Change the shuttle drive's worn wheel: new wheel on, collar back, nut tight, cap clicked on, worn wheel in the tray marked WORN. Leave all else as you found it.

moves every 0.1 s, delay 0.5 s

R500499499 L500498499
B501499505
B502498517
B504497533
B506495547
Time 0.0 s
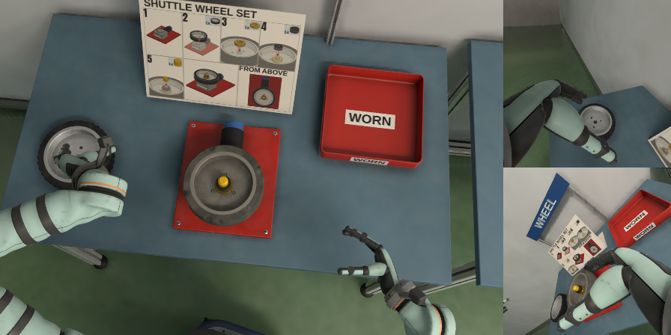C571 R545752298404496528524541588081t513490603i518589604m503590605e587804220 L418737346513573567599487495081t513510603i518411604m503411605e373707279

L500499499 B507494557
B508493564
B509493567
B509493564
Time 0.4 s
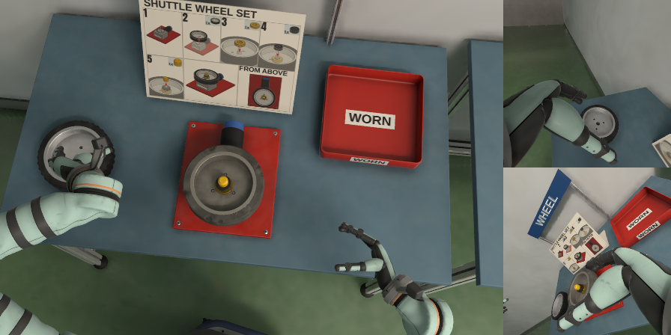C571 R543752301403496524521541589081t513490603i518589604m503590605e587804223 L414737344510573568599487499081t513510603i518411604m503411605e372707276

B507494557
B506495546
B504497532
B502499516
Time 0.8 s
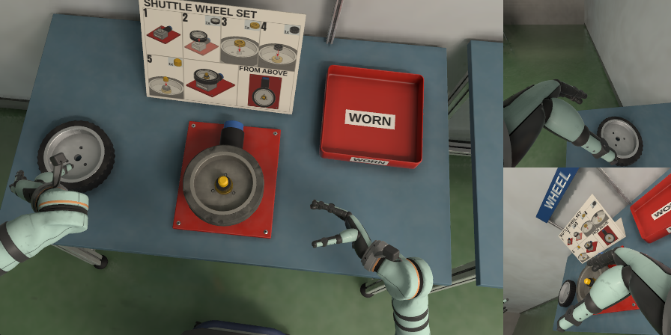C571 R529752313400496506504541591081t513490603i518589604m503590605e587804243 L395737332498573568598487517081t513510603i518411604m503411605e366707259

R500498498
hold
hold
hold
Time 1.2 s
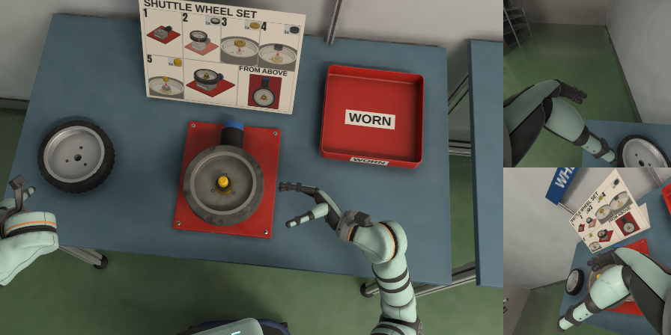C571 R516752322401496490489541590081t513490603i518589604m503590605e583804263 L380737319487573567594487532081t513510603i518411604m503411605e363707241

hold
hold
Ri501500500m501500500
Ri502500500
Rm502500500
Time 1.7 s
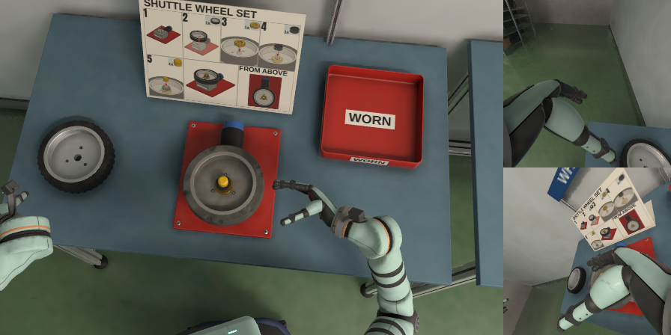C571 R514752322401496489488541590081t513490603i518589604m503590605e582803267 L378737317486573567593487534081t513510603i518411604m503411605e362707238

hold
hold
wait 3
L500499499502498498500
L498501499506495495500
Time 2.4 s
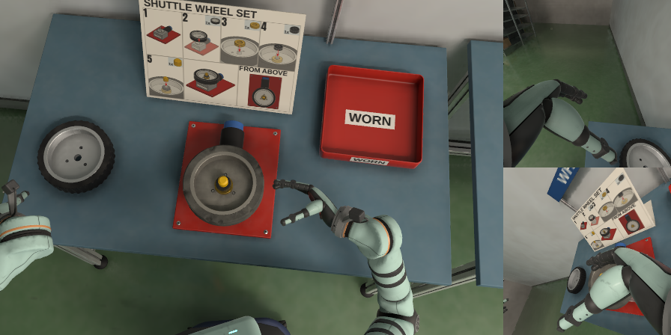C571 R514752322401496489488541590081t513490603i520589604m505590605e582803267 L378737317486573567593487534081t513510603i518411604m503411605e362707238

L496503499512491490500
L494505500517486485500e497503492
L493507501520482480500e496503490
L494509503524479475500e494508490
L497513505527476470500e493512491
L501516508527475466500e492516493
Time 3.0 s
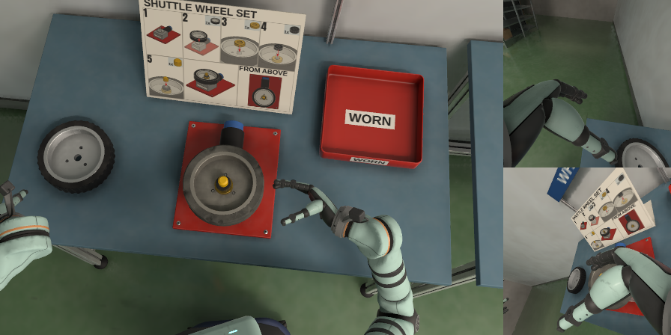C571 R514752323401496489488541590081t513490603i520589604m505590605e582803267 L377737317486569571590479538081t513510603i518411604m503411605e362708237

L506518511527475461500
L513520514526475456500e491520499
L522520516523476453500e492521505
L533519518519479451500e494521511
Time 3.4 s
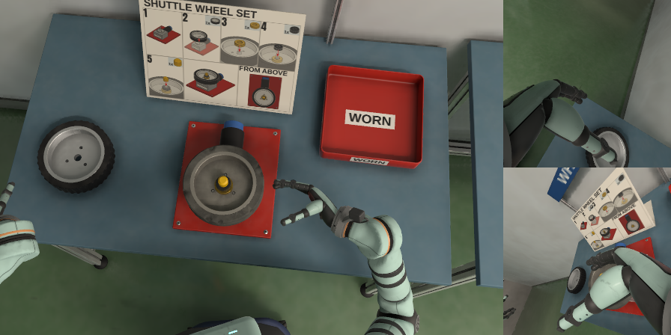C571 R514752322401496489488541590081t513490603i520589604m505590605e582803267 L374741320483547587563437546081t513510603i518411604m503410605e360710233

L542517520514482451500e494522516
L550513519510486451500e497518520
L555509516506490453500e499512520
L555505511502493457500e501509521
